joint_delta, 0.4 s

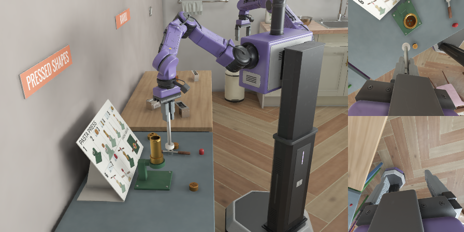R joints 132 9 -13 54 32 -93 12, 623 -387 378, 0 0 -100, 0 -100 0, 94. L joints 141 40 -111 93 79 -88 -107, -25 701 341, 0 0 -100, 5 -100 0, 14. Torso joints 802. Base. Camera -981 1351 873, 74 -53 -42, -59 -80 -4

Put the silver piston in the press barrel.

R500500500499501499501500 L455411563489501452733486 B500500500
